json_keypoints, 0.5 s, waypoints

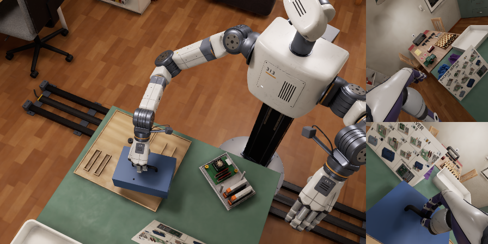R 578 -283 176, 1 0 -100, 89 46 0, 7, tips 15 36 124, 23 58 126, 6 57 125, -10 42 56, -22 42 51. L 523 259 602, 0 0 -100, -100 0 0, 96, tips 15 12 123, 21 -106 124, 4 -106 125, -13 -107 122, -28 -104 102. Base. Camera 954 171 1487, -42 -30 -86, -62 79 3
{"right": {"points": [577.1, -283.2, 296.0, 566.0, -289.2, 176.0, 589.5, -276.9, 176.1], "thumb": [15.3, 36.4, 124.2], "index": [23.1, 58.2, 125.6], "middle": [5.5, 57.5, 125.0], "ring": [-10.1, 42.5, 56.1], "little": [-21.9, 41.7, 51.0]}, "left": {"points": [522.7, 258.8, 722.4, 464.6, 258.8, 602.4, 580.6, 258.8, 602.3], "thumb": [15.1, 12.0, 123.1], "index": [21.1, -105.7, 124.2], "middle": [4.0, -106.2, 125.3], "ring": [-12.5, -106.9, 121.6], "little": [-28.1, -104.4, 102.2]}, "base": [0.0, 0.0, 0.000]}

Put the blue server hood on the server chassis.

{"right": {"points": [513.8, -218.1, 326.0, 509.1, -227.0, 206.0, 519.6, -209.9, 206.0], "thumb": [18.2, 59.2, 114.6], "index": [21.5, 47.6, 121.3], "middle": [5.2, 46.8, 120.0], "ring": [-10.6, 42.0, 56.2], "little": [-21.6, 41.7, 50.9]}, "left": {"points": [522.7, 259.1, 722.6, 464.7, 259.1, 602.6, 580.7, 259.1, 602.6]}, "base": [0.0, 0.4, 0.000]}
